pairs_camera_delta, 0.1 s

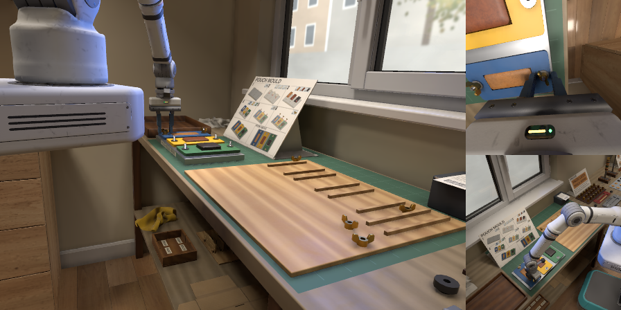R -257 -96 1216, -4 97 25, -93 5 -36, 32. Base. Camera 270, 5 -97 -24

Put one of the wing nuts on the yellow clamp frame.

position x=+1 y=-2 z=-1 grip=-6 | base forward=+0 left=+0 turn_left=+0.0
